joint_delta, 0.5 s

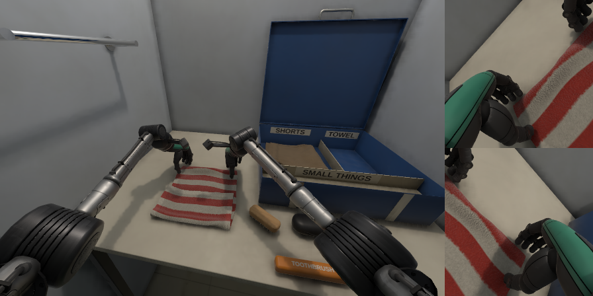R joints 78 2 -42 52 23 -70 27, 744 -33 34, 0 1 -100, 100 10 1, 52, tips 15 13 124, 21 81 126, 4 80 125, -13 81 121, -28 82 109. L joints 80 9 -26 40 38 -65 -16, 773 161 31, -1 -1 -100, -92 40 0, 52, tips 15 -13 124, 21 -80 125, 4 -80 125, -12 -81 121, -27 -82 109. Torso joints 144. Base. Head 0 15. Camera 213 0 444, 86 0 -50, 0 -100 0

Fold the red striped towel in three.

R491501498503496506503501t500500500i500500500m500500500r500500500l500500500 L491500500503499507499500t500500500i500500500m499501501r500500500l500500500 B500500500
